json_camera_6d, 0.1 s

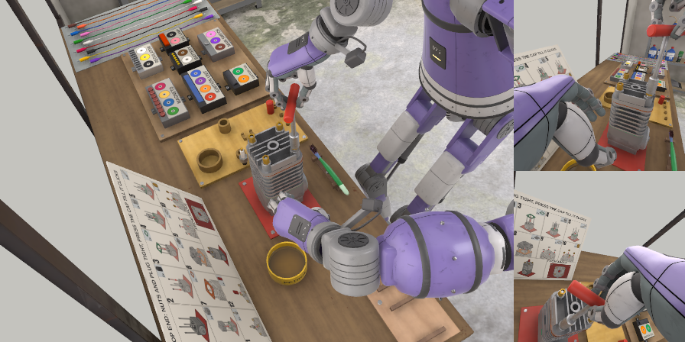R 63 -130 772, 8 58 81, -98 -8 16, 11, tips 15 32 124, 23 59 125, 7 58 126, -10 43 56. L 89 70 782, 24 -3 97, 92 34 -21, 49, tips 15 -15 124, 24 -78 126, 6 -79 125, -10 -41 66. Base. Camera 891, -11 -59 -80
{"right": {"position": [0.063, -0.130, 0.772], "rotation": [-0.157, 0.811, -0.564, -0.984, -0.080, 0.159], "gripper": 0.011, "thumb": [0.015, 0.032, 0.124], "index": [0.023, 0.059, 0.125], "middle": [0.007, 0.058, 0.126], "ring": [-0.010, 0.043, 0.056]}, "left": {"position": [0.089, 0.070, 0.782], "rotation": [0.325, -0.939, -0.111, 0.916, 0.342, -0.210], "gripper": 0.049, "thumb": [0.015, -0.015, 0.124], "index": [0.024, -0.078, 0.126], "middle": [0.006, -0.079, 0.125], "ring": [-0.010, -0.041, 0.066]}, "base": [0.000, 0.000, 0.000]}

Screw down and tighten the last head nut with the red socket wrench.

{"right": {"position": [0.063, -0.130, 0.772], "rotation": [-0.157, 0.810, -0.565, -0.984, -0.080, 0.158], "gripper": 0.000, "thumb": [0.016, 0.049, 0.118], "index": [0.022, 0.050, 0.123], "middle": [0.006, 0.048, 0.121], "ring": [-0.010, 0.043, 0.056]}, "left": {"position": [0.089, 0.070, 0.782], "rotation": [0.325, -0.939, -0.111, 0.916, 0.342, -0.210], "gripper": 0.049, "thumb": [0.015, -0.014, 0.124], "index": [0.024, -0.078, 0.126], "middle": [0.006, -0.079, 0.126], "ring": [-0.010, -0.041, 0.065]}, "base": [0.000, 0.000, 0.000]}
